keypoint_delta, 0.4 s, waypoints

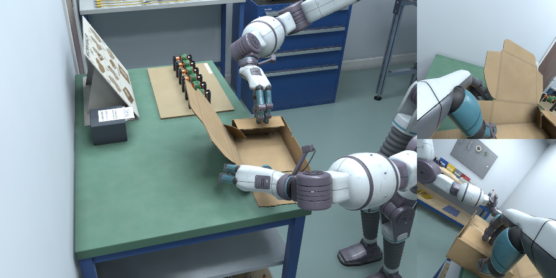R 167 700 1204, 1 93 -38, 14 -38 -92, 42, tips 21 26 153, 33 89 154, 9 89 154. L 95 739 956, -18 53 83, 98 12 14, 57, tips 21 -19 153, 34 -97 154, 9 -97 154. Base. Camera 1656, 0 55 84, 100 0 0

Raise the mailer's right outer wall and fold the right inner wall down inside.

R501503499500499498499503506t500500500i500499500m500500500 L519514530476514493481489493t500500500i500500500m500500500 B500500500
